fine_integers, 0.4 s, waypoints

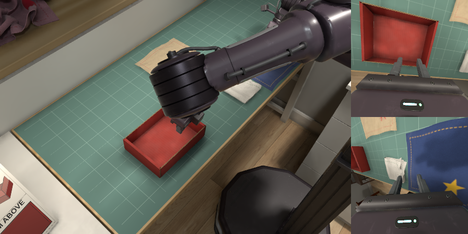R 379 -223 93, 6 53 -85, 4 -85 -53, 40. L 361 275 118, 19 -9 -98, 7 -99 10, 39. Base. Camera -25 783 979, 39 -47 -79, -74 -67 3
37891,-22267,9258,-25858,-250,-860,4049,36140,27456,11782,30292,1288,2879,3908,0,0,0

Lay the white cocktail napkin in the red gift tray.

37918,-22316,9216,-25847,-250,-852,4049,34702,14611,12387,29027,8390,1623,4208,1,-9,0
